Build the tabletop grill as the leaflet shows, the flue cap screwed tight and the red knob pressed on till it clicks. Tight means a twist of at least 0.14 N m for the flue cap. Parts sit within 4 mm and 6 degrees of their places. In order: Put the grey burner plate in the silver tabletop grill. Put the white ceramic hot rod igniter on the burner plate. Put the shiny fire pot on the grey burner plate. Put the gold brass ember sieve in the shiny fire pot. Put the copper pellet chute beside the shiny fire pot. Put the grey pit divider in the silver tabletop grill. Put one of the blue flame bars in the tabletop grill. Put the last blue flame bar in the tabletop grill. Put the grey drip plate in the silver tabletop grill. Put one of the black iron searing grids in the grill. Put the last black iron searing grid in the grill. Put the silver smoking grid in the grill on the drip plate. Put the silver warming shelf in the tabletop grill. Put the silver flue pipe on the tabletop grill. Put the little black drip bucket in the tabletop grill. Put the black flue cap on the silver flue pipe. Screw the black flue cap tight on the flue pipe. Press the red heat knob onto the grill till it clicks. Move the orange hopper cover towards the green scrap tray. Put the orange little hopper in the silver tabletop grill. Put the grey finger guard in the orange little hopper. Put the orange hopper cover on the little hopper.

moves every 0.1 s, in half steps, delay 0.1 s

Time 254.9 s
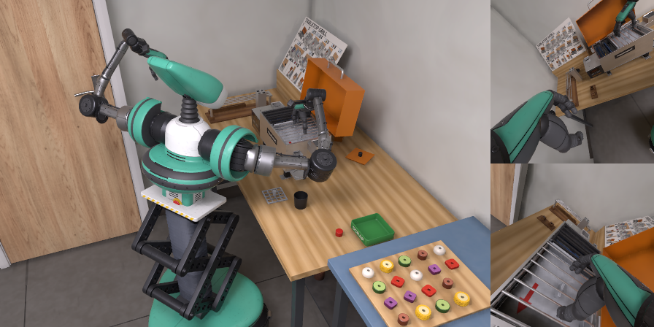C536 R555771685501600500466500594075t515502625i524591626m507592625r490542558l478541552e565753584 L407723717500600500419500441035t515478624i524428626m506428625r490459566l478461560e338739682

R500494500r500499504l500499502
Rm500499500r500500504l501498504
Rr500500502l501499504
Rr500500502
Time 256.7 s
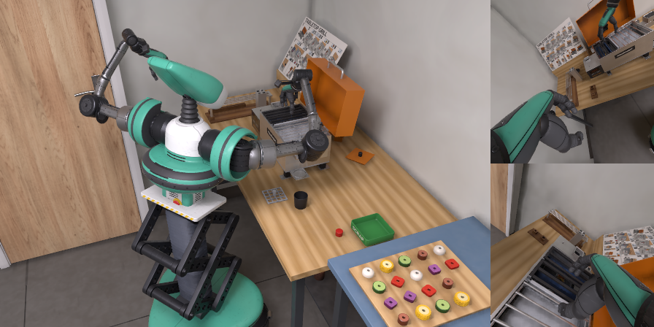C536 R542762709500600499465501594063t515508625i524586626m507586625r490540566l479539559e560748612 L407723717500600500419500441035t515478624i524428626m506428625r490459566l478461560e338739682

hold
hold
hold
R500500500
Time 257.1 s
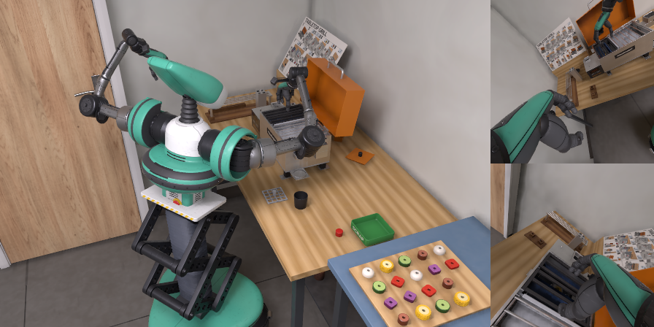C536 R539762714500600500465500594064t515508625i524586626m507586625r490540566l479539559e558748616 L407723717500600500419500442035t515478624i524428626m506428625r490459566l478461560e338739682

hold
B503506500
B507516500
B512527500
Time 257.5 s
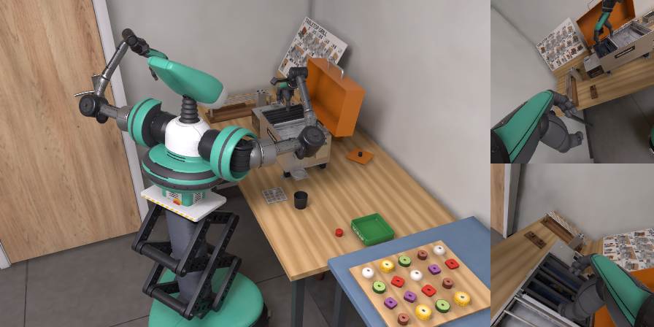C536 R539762714500600500465500594064t515508625i524586626m507586625r490540566l479539559e558748617 L407722717500600500419500441035t515478624i524428626m506428625r490459566l478461560e338739683

B516537501
R495500507 B520547501
B523554500
B525559500
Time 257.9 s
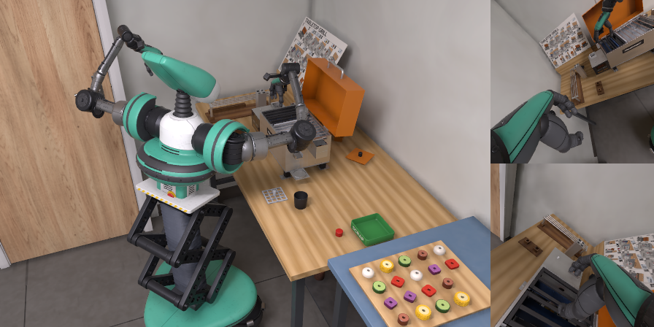C536 R529762731500600500465500594064t515508625i524586626m507586625r490540566l479539559e546748636 L396722733500600500419500441035t515478624i524428626m506428625r490459566l478461560e326739702

B526561500
B526562500
B525559501
B523555501
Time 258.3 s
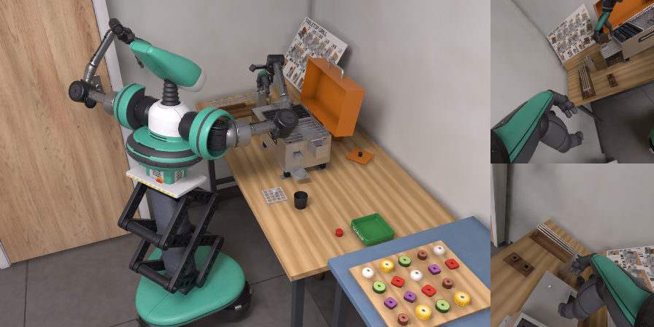C536 R516762751500600500465500594064t515508625i524586626m507586625r490540566l479539559e535748653 L383723754500600500419500441035t515478624i524428626m506428625r490459566l478461560e315739719

B520548500
B517539500
B512528500
B507517500
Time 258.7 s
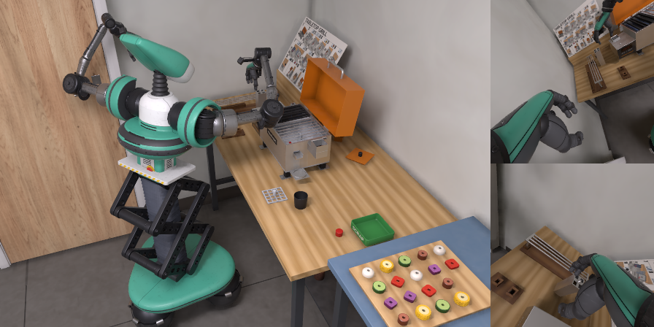C536 R503762770500600499465501593064t515508625i524586626m507586625r490540566l479539559e523748672 L371723773500600500419500441035t515478624i524428626m506428625r490459566l478461560e303739738

hold
hold
hold
hold
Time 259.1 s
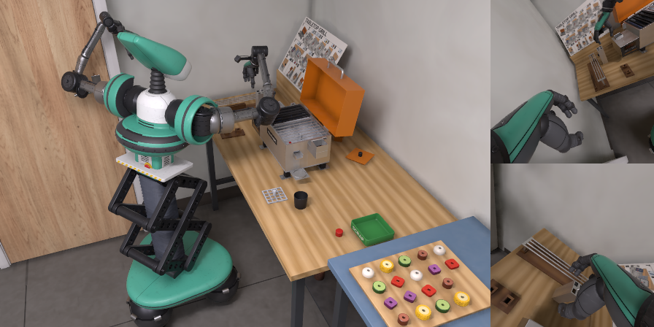C536 R501762774500600500465500593064t515508625i524586626m507586625r490540566l479539559e520748676 L369723776500600500419500441035t515478624i524428626m506428625r490459566l478461560e300739742

hold
hold
hold
hold
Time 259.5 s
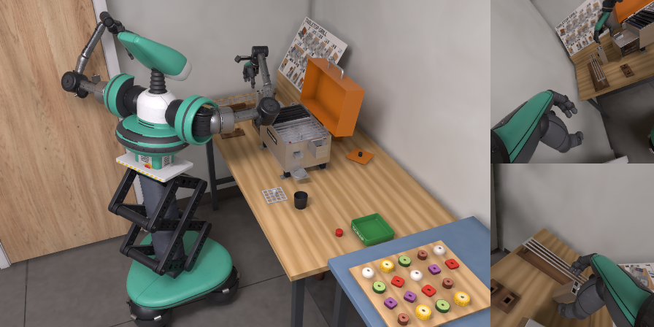C536 R501762774500600500465500593064t515508625i524586626m507586625r490540566l479539559e520748676 L369723777500600500419500441035t515478624i524428626m506428625r490459566l478461560e300739742

R490508516
R480520540
R466532565
R459538580
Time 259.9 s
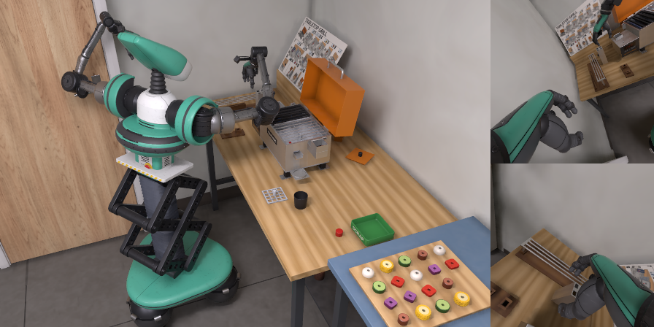C536 R499764779500600500465500594064t515508625i524586626m507586625r490540566l479539559e517748682 L369722776500600500419500441035t515478624i524428626m506428625r490459566l478461560e300739742

R454546585
R457550581502502499500
R462558570
R469564557
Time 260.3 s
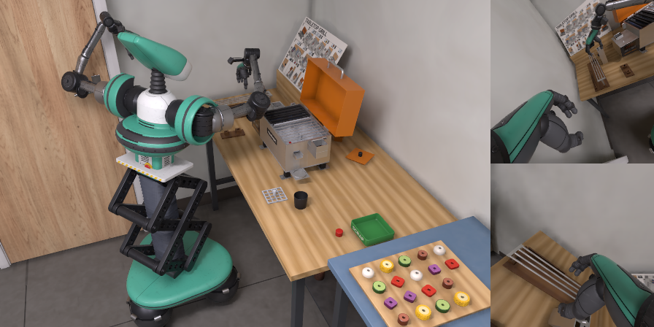C536 R490773794500600499465501594064t515508625i524586626m507586625r490540566l479539559e509749692 L369723776500600500419500441035t515478624i524428626m506428625r490459566l478461560e300739742

R481562537
R491550518
R498528505
hold
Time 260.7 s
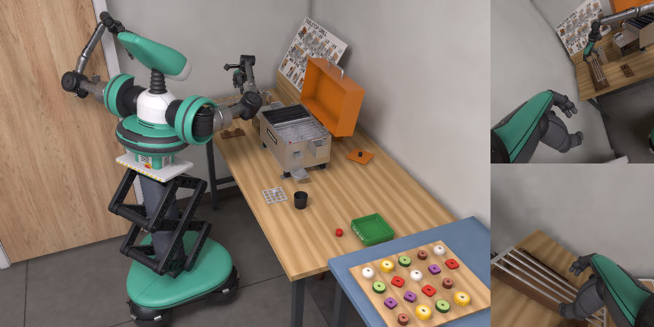C536 R486785802500600499465501594064t515508625i524586626m507586625r490540566l479539559e502752698 L369723776500600500419500441035t515478624i524428626m506428625r490459566l478461560e300739742

hold
hold
hold
hold
hold
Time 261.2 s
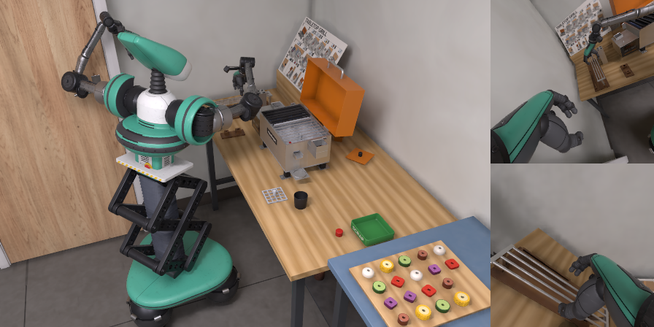C536 R486786802500600500465500594064t515508625i524586626m507586625r490540566l479539559e502753698 L369723776500600500419500441035t515478624i524428626m506428625r490459566l478461560e300739742

R503520505
R505542509
R504548507
R504540503e499510498
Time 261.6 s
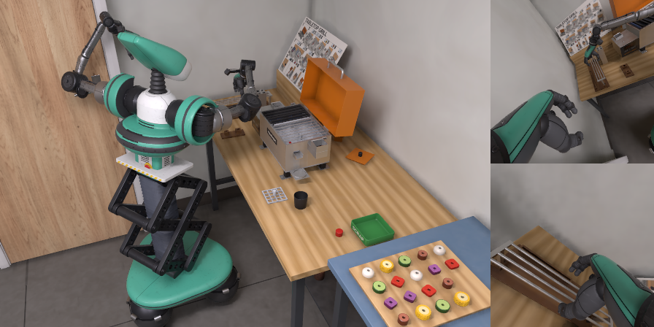C536 R486793804500600500465500594064t515508625i524586626m507586625r490540566l479539559e500756698 L369723776500600500419500441035t515478624i524428626m506428625r490459566l478461560e300739742

R503534501
R502530499
R499520498
hold
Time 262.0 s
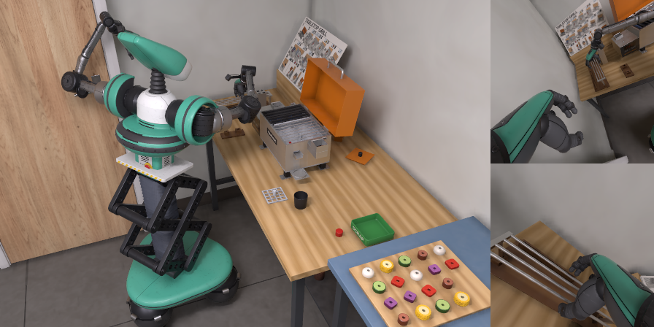C536 R487799804500600500465500594064t515508625i524586626m507586625r490540566l479539559e500757698 L369723776500600500419500441035t515478624i524428626m506428625r490459566l478461560e300739742

R500500500
hold
Rt500502500i500498500m500497500
Rt500504500i500496500m500495500
Ri500496500m500495500
Rt500504500i500495500m500495500
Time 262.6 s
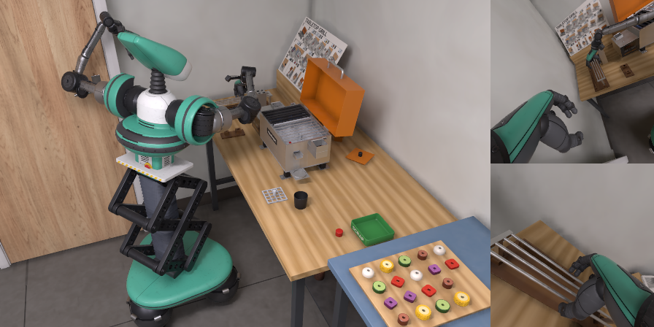C536 R486799804500600500465500594058t515510625i524584626m507583625r490540566l479539559e500757698 L369723776500600500419500441035t515478624i524428626m506428625r490459566l478461560e300739742

Rt500504500i500495500m500495500
Rt500504500i500495500m500495500
Rt500499500i500495500m500499500
Rt500503500i500498500m500498500
